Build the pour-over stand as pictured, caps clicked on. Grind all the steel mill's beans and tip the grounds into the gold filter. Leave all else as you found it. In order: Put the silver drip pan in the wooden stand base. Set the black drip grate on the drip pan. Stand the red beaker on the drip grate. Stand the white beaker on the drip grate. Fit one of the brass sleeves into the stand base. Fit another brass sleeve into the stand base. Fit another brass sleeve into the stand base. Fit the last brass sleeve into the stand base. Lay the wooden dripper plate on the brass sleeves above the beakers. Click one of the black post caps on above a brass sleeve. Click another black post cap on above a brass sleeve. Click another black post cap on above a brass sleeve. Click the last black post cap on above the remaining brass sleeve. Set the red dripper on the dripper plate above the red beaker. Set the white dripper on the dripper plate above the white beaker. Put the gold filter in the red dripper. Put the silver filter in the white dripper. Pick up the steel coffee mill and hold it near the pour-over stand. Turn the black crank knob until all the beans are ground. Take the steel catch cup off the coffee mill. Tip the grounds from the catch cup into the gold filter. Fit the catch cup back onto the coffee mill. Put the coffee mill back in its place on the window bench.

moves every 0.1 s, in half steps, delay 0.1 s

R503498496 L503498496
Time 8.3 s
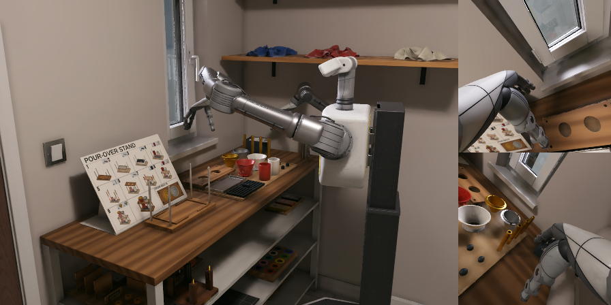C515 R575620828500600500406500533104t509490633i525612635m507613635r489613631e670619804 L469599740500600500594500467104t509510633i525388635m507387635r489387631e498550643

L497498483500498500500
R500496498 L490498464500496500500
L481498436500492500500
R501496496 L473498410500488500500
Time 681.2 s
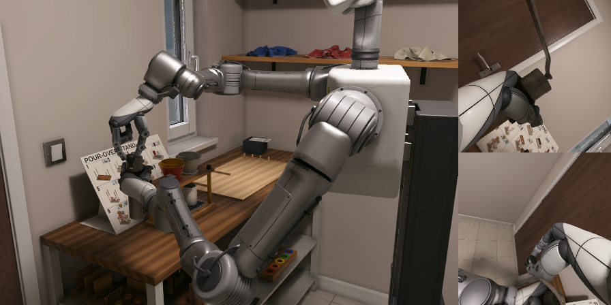C515 R428566518500600504407502463008t516533634i517567635m508549568r489547560e498528599 L431589567497478597598517507000t518459621i522454599m506467591r491472581e498611443

R362496602 Lt510454476m499489465
R389496637 Lt510453475
R431494662 Lt509456478
R471496676e524504573 Lt509455477
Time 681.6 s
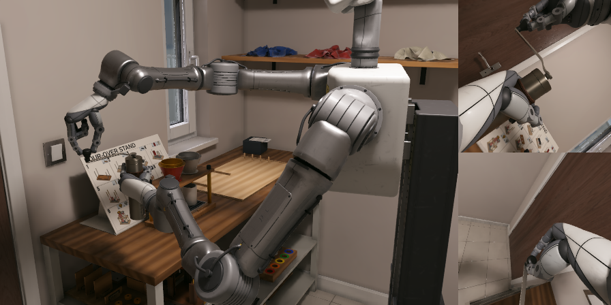C515 R400566539500600503407501463008t516533634i517567635m508549568r489547560e498527598 L431589567497478597599515507000t518459621i522454600m506467591r491472580e498610443

R519496680e543506613 Lt510454476
R561496671e563512637 Lt510453475
R606498647e589518654 Lt509457479
R634500615e604512646 Lt509455478
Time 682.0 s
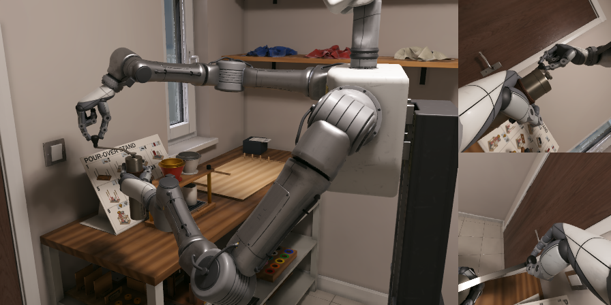C515 R405565573498600503407499463008t516533634i517567636m508549568r489547560e511529626 L431590567497479598599515506000t518459621i522454600m506467591r491472580e496609442

R634500570e597510617 Lt510454476m500489465
R612502530 Lt510453475
R570504508 Lt509456478
Lt509455477
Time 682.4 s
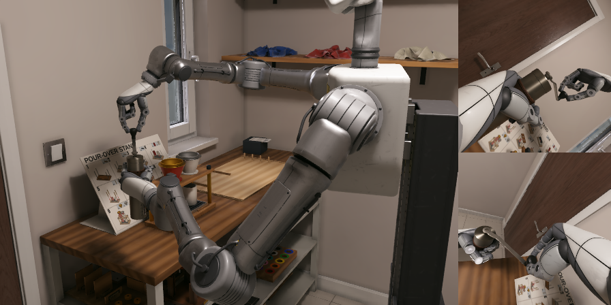C515 R429564585497600503407498464008t516533634i517567636m508549568r489547560e527530644 L432589567497480598598517506000t518459621i522454600m506467591r491472580e497609442

R506504499 Lt510454476
Lt510453475
Lt509457479
Lt509455478
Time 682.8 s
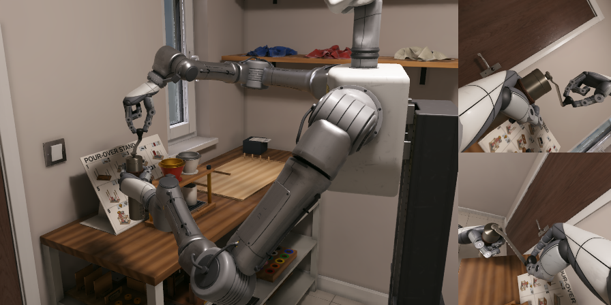C515 R430565585498600503407499464008t516533634i517567636m508549568r489547560e527529644 L431590567497480598598517506000t518459621i522454600m506467591r491472580e497609442

Lt510454476
Lt510453475
Lt509456478r500483472
R508504501 Lt509455477
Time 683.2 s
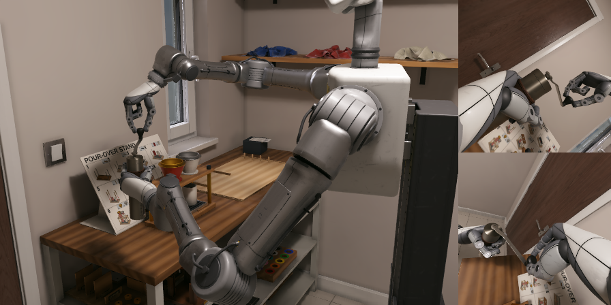C515 R431564585498600503407499464008t516533634i517567636m508549568r489547560e527529644 L431589567497480598598517506000t518459621i522454600m506467591r491472580e497609442

R535504500 Lt510454476
R569502498 Lt510453475
R607502478 Lt509457479
R632502452 Lt509455478
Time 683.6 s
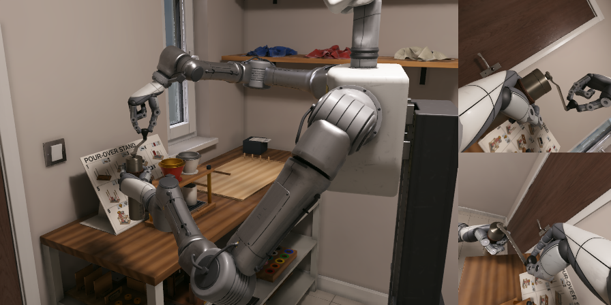C515 R436564585498600503407499464008t516533634i517567636m508549568r489547560e530530647 L431590567497480598598517506000t518459621i522454600m506467591r491472580e497609442

R629504415e518500511 Lt510454477
R608504385e480500486 Lt510453475
R571506362e437506452 Lt509456478
R539506348e408506423 Lt510455477
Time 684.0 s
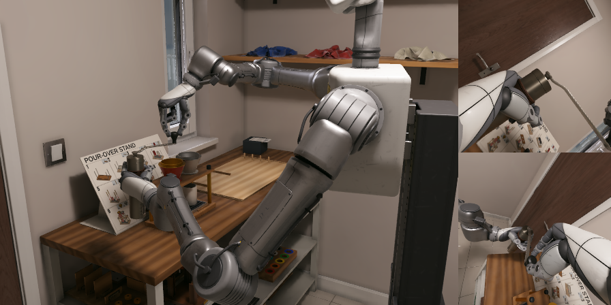C515 R463565566497600503407498464008t516533634i517567636m508549568r489547560e530530647 L432589567498479598598518506000t518459621i522454600m506467591r491472580e497610443

R499504343 Lt510454476
R468502348 Lt510453475
R432500366 Lt509456478i500499457r501483472
R404500386 Lt509455478
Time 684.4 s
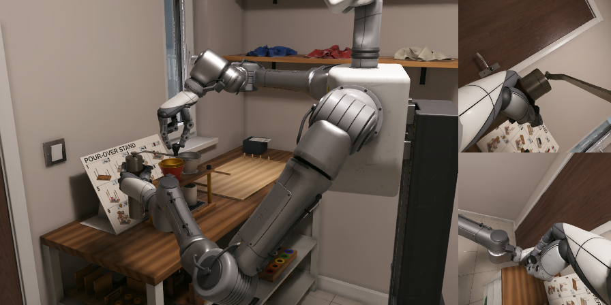C515 R460566534499600503407500464008t516533634i517567636m508549568r489547560e509530623 L431589567498479598598517506000t518459621i522454599m506467591r491472580e498610443

R378500418 Lt510454477
R361500449e459494410 Lt510453475
R351498490 Lt509456478
R351496526 Lt510455477
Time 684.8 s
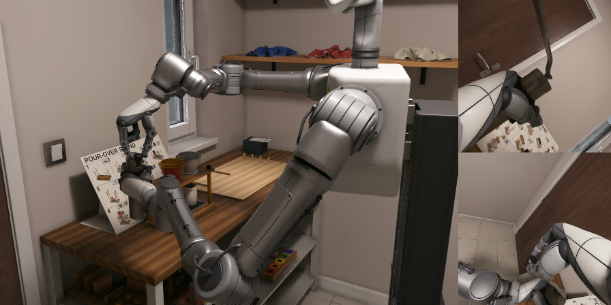C515 R433566518500600504407501463008t516533634i517567635m508549568r489547560e499528602 L431589567497478598598517507000t518459621i522454599m506467591r491472580e498610443

R363496565 Lt510454476
R377496596 Lt510453475
R407496626 Lt509456478
R436496645e511502532 Lt509455478i499498457
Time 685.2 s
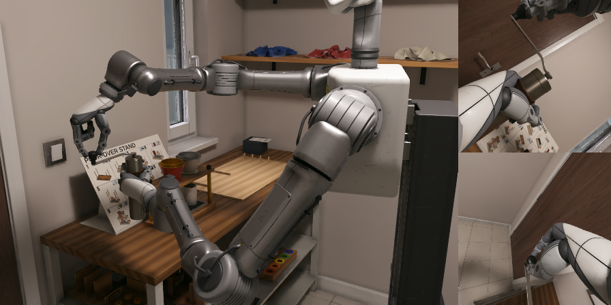C515 R407566528500600503407501463008t516533634i517567635m508549568r489547560e497528595 L431589567497478597598516507000t518459621i522454599m506467591r491472580e498610443

R472496635e514500549 Lt510454476
R499496611e519504556 Lt510453475
R510498569e515506541 Lt509456478
R511504532 Lt509455477
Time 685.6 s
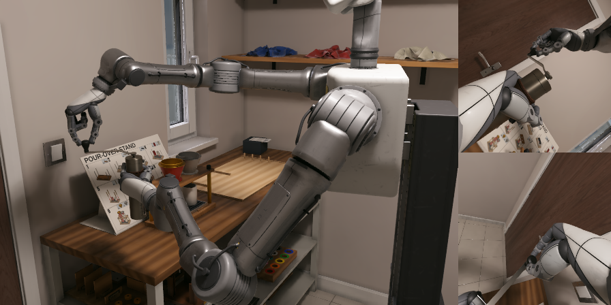C515 R398565553499600503407500463008t516534634i517567636m508549568r489547560e500527604 L431589567497478598599515506000t518459621i522454600m506467591r491472580e497610443

Lt510454476
R504502503 Lt510453475
Lt509457479
Lt509455478
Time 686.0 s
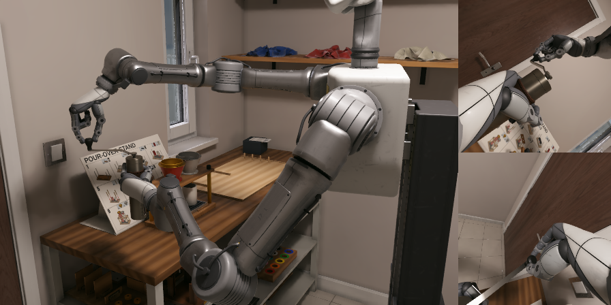C515 R399565556498600503407500464008t516534634i517567636m508549568r489547560e501527607 L431589567497478598599515507000t518459621i522454600m506467591r491472580e497609442

Lt510454476
Lt510453475
Lt509456478
Lt509455477
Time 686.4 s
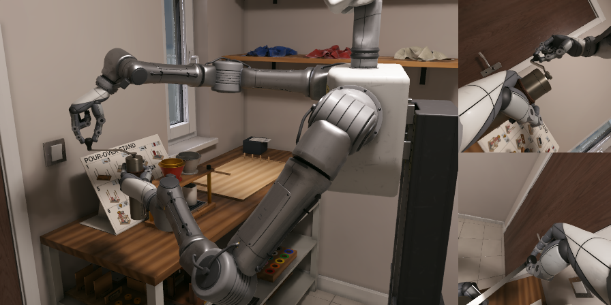C515 R399565557498600503407499464008t516534634i517567636m508549568r489547560e501527607 L431589567497479598599515507000t518459621i522454600m506467591r491472580e497609442

Rt503511497i501490497 Lt510454476
Rt500502500i500498500 Lt510453475
Rt500499500i500501500 Lt509457479r500483472
Lt509455478
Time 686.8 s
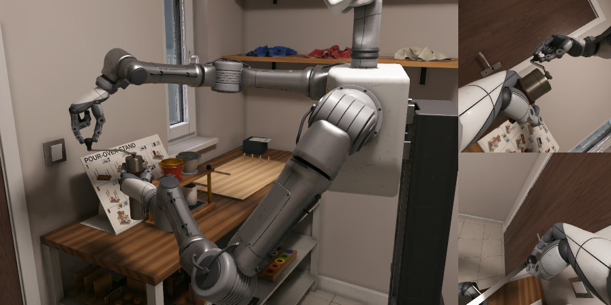C515 R399565557498600503407500464010t516533634i517569636m508549568r489547560e501527607 L431589567497479598599515507000t518459621i522454600m506467591r491472580e497609442

Rt500499500 Lt510454476
Rt500499500i500500499 Lt510453475
Rt499497500i500504500 Lt509456478
Rt499492500i500508500m500499505r500498504 Lt509455477
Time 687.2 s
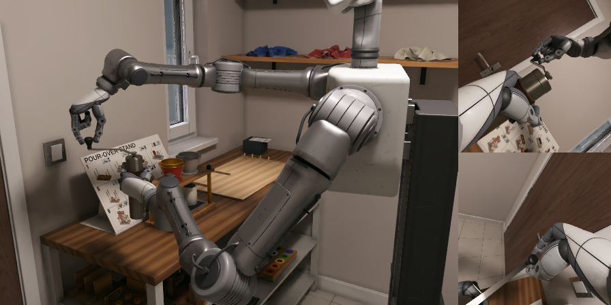C515 R399565557498600503407500463012t515531634i517570635m508549568r489547560e501528607 L431589567497479598598516506000t518459621i522454600m506467591r491472580e497609442

Rm499498508r500499505 L504498501498500502500t510454476
Rt499496500i499504500m499498508r500499506 Lt510453475
Rm499500506r500499506 Lt509457479
Rm500500504 Lt509455478
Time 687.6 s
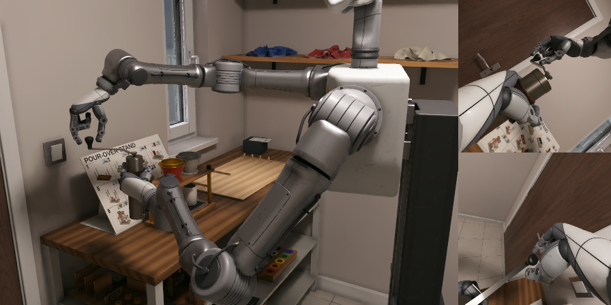C515 R399565557498600503407499463022t514524634i517577636m507546577r489545566e501528607 L431589567497479598598517506000t518459621i522454600m506467591r491472580e497609442

R504490501r501499504 Lt510454476
R504472501 Lt510453475
R506448503498500502500t500498500i500502500 Lt509456478
R508428510489502502500t499494500i500506500 Lt509455477
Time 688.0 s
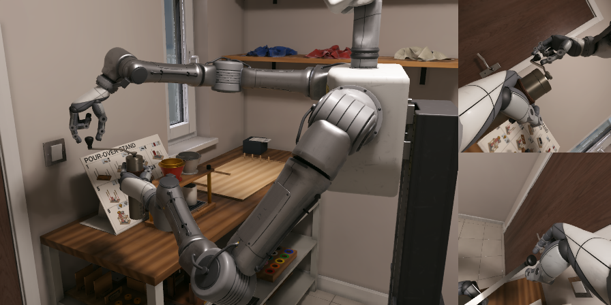C515 R399562557498600503407499463022t514524634i516578636m507546579r490544571e501525607 L431589567497479598598517506000t518459621i522454600m506467591r491472580e497609442

R517420521482506501500t499491500i500509500 Lt510454476
R527424543471508501500t498489500i500510500 Lt510453475
R539440558465508502500t498489500i500510500 Lt509457479
R549468568463510504500t499490500i500509500e549522590 Lt509455478
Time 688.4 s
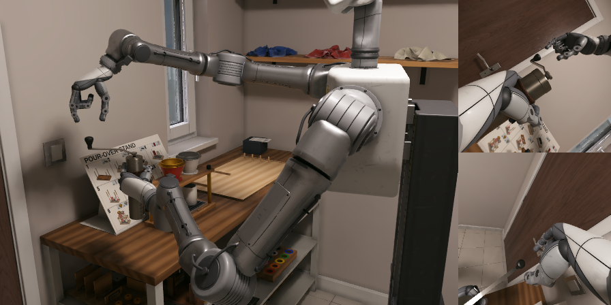C515 R401548561497600491406494467036t513515634i516587636m507547580r490544571e504522613 L431589567497479598598517506000t518459621i522454600m506467591r491472580e497609442

R556496565463510504500 Lt510454476
R555520554463510502500 Lt510453475
R554536542461510501500 Lt509456478
R549550531461508501500 Lt509455477
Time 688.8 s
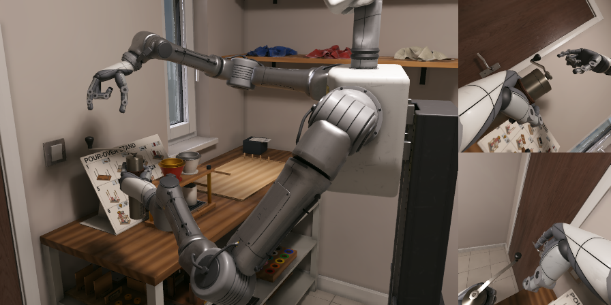C515 R412546574492592463404483478050t511505634i516596636m507547580r490544571e519533636 L431589567497480598598517506000t518459621i522454600m506467591r491472580e497609442

R546556524463508502500 Lt510454476
R541558519463510502500 Lt510453475
R540560515463510502500 Lt509457479
R539560511461510503500 Lt509455478
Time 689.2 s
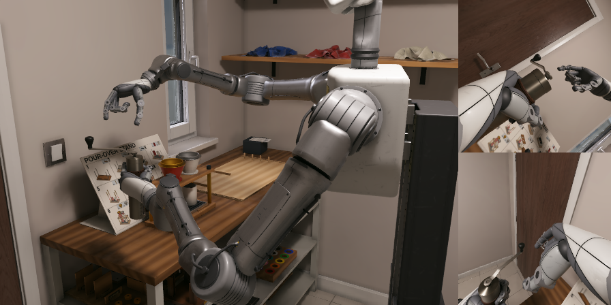C515 R420556578488581443403478489050t511505634i516596636m507547580r490544571e529546645 L431589567497480598598517506000t518459621i522454600m506467591r491472580e497609442

R535560508461510503500 Lt510454476
R534564504463508502500 Lt510453475r501483471
R533564500463508502500 Lt509456478
R529566497463510504500e548580492 Lt509455477
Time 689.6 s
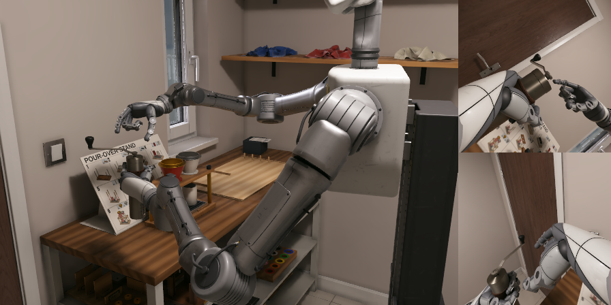C515 R427570579482560422403475504050t511505634i516596636m507547580r490544571e544568649 L431589567497480598598517506000t518459621i522454600m506467591r491472580e497609442

R529566495463510504500 Lt510454476
R528566493463510504500 Lt510453475
R528568491463510502500 Lt509457479
R527570486463510502500 Lt509455478
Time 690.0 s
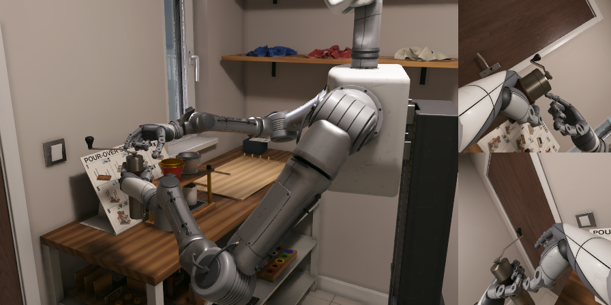C515 R433583578474536411405476518050t511505634i516596636m507547580r490544571e555585645 L431589567497480598598517506000t518459621i522454600m506467591r491472580e497609442

R525572482463510504500e535568464 Lt510454476
R524574480465510504500e534582445 Lt510453475
R523576476465508502500e535600417 Lt509456478
R520578465465508502500 Lt509455477
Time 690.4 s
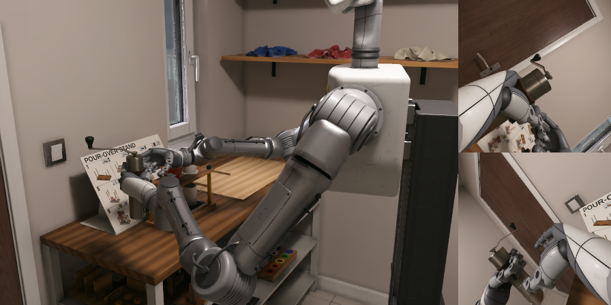C515 R437598576467512406407480530050t511505634i516596636m507547580r490544571e564603634 L431589567497480598598517506000t518459621i522454600m506467591r491472580e497609442

R517574460467508502500 Lt510454476
R510562457473508503500 Lt510453475
R503546460479506502500 Lt509457479
R498524467487504502500 Lt509455478
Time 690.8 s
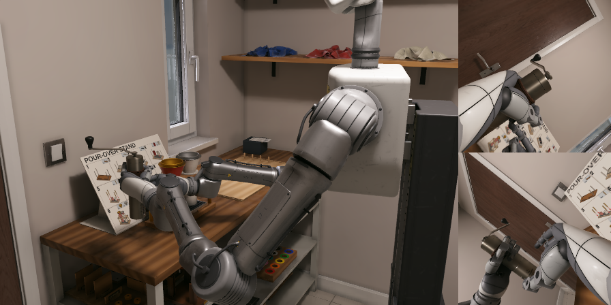C515 R439612568462490408409487539050t511505634i516596636m507547580r490544571e569621608 L431589567497479598598517506000t518459621i522454600m506467591r491472580e497609442

R498510479494502501500 Lt510454476r500483471
R500502490 Lt510453475
R501500496498500500500 Lt509456478
Lt509455477
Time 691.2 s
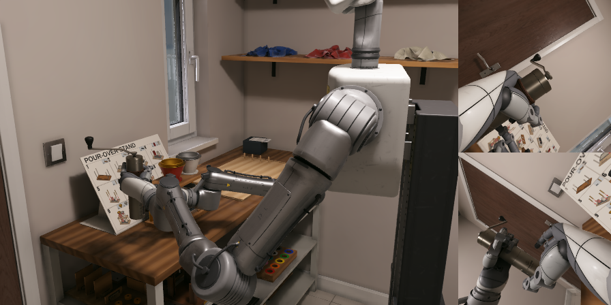C515 R438614564461485409410488541050t511505634i516596636m507547580r490544571e569622604 L431589567497479598598517506000t518459621i522454600m506467591r491472580e497609442

Lt510454476
R502496498 Lt510453475
Lt509457479
Ri500501500m500500501 Lt509455478
